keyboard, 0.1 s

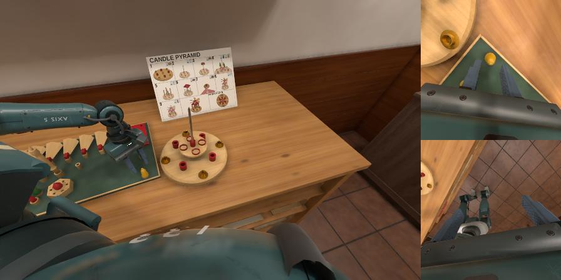R 402 22 138, 0 100 0, 92 0 -39, 110. L -249 487 350, 14 98 -12, -62 -1 -79, 36. Base. Head 23 46. Camera 557, 0 72 70, 100 0 0

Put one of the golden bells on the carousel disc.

L> d2 f10 s1
